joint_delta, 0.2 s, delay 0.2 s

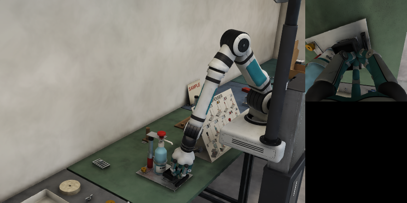R joints -66 30 129 -43 18 -2, 280 365 41, 24 3 -97, -32 94 -6, 5, tips 0 -9 147, 13 -3 146, 8 10 146, -6 8 147, -9 -3 147. Torso joints 716. Base. Camera -439 1542 943, 55 -75 -37, -79 -61 3

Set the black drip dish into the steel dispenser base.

R501510497489495510495t500509495i488502494m493491494r509488491l514504491 B500500500
